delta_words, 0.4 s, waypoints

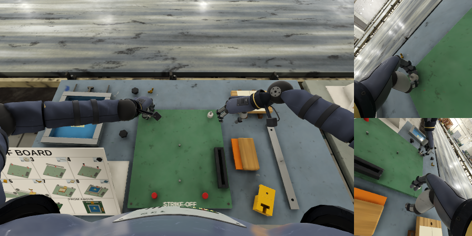R 217 631 356, -2 100 1, -98 -2 20, 46, tips 14 16 124, 24 77 125, 7 77 125, -10 41 66, -22 40 59. L -127 672 407, 1 100 1, -26 1 -97, 14, tips 15 -32 123, 24 -61 125, 5 -63 125, -10 -43 55, -22 -42 51. Base. Head 2 60. Camera 704, 0 87 50, 100 0 0

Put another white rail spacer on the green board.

R right 117 down 3 near 91 tipnear 1 ccw 7 open 1t500500499i500500500m500500500r500500500l501499501 L right 0 close 14t500485495i499505498m500510496r500500500l500500500 B500500500 E499499
